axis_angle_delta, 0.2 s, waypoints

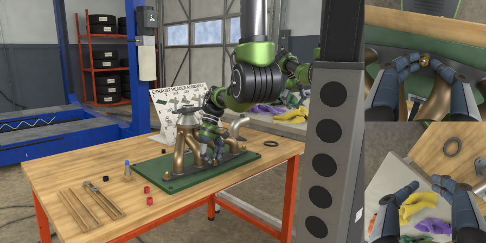R 288 -430 182, 0 -1 -100, 64 77 0, 23, tips 0 -21 145, 12 19 146, -12 20 147. L 288 122 51, 1 -20 -98, -7 98 -20, 20, tips 0 18 145, 12 -19 147, -12 -18 146. Base. Camera -403 813 453, 76 -60 -25, -62 -78 -1

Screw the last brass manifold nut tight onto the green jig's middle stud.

right position: 0.0 0.0 0.0; rotation: -0.95 -0.31 -0.03 0.1; thumb: 0.0 0.0 -0.1; index: 0.0 0.1 -0.1; middle: 0.0 0.0 0.0
left position: -0.1 -0.2 0.4; rotation: 0.00 0.00 1.00 30.6; gripper: 2.1; thumb: 0.0 0.0 0.0; index: 0.0 0.0 0.0; middle: 0.0 -0.3 0.0
base: 0.0 0.0 0.0
